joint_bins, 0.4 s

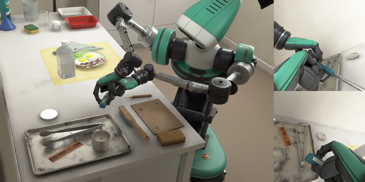R joints -11 139 36 104 89 -84 127, 611 -312 124, 21 4 -98, 21 -98 0, 21, tips 23 28 124, 26 65 126, 9 65 126, -10 43 56, -22 42 51. L joints 109 -11 -90 87 9 -68 94, 558 -312 111, 53 -41 -74, -71 27 -65, 0, tips 21 -44 81, 19 -40 121, 6 -44 75, -10 -41 66, -22 -39 60. Torso joints 69. Camera 1673 189 933, -80 -27 -54, -36 93 7

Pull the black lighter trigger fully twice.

129 128 128 128 128 128 128 16 127 128 128 128 128 128 128 128 128 128 128 128 128 128 128 130 125 126 144 128 110 133 0 128 128 128 127 123 128 128 128 128 128 128 128 128 128 128 127
